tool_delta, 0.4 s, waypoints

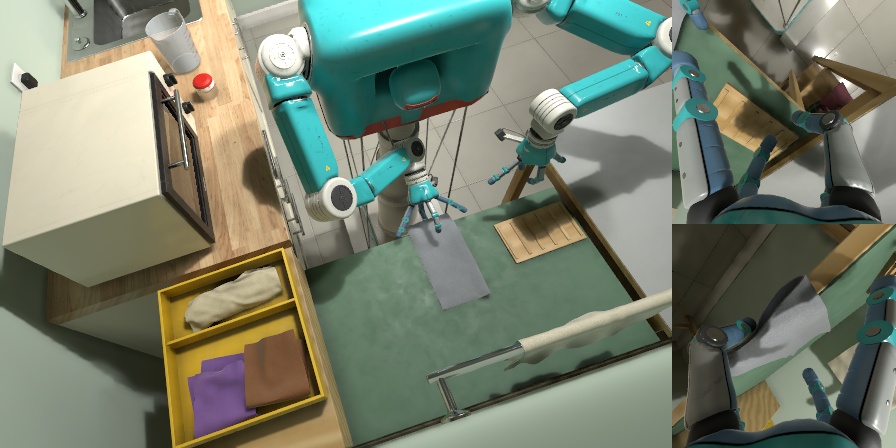R 129 1002 502, 27 60 -76, 19 -80 -56, 75, tips 0 -47 123, 96 0 108, 0 41 123, -96 0 109. L 365 903 588, 2 100 -4, -27 5 96, 28, tips 0 21 123, 96 0 109, 0 -21 123, -93 0 112. Base. Camera 1773, -12 88 46, 99 14 0

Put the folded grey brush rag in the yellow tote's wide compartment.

R500500494503500500486t500508500i500500500m500492500r500500500 L500500500500500500499t500499500i499500500m500500500r497500496 B500500500
